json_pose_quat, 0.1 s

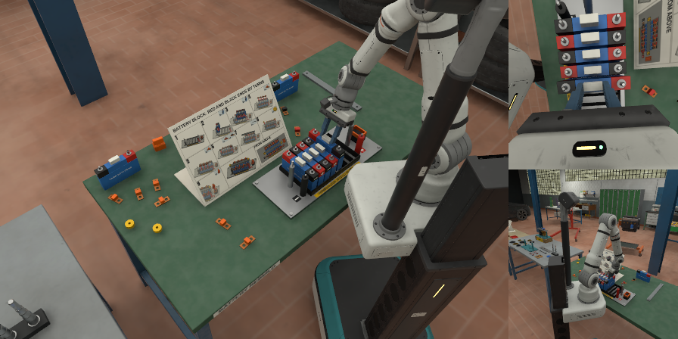R 309 242 145, -19 25 -95, 80 60 -1, 36. Base. Camera -640 568 1117, 65 -5 -76, -8 -100 -1
{"arm": {"position": [0.309, 0.242, 0.145], "rotation": [0.143, -0.444, -0.882, -0.068], "gripper": 0.036}, "base": [0.000, 0.000, 0.000]}

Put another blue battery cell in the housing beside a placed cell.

{"arm": {"position": [0.310, 0.241, 0.141], "rotation": [0.144, -0.444, -0.882, -0.069], "gripper": 0.026}}
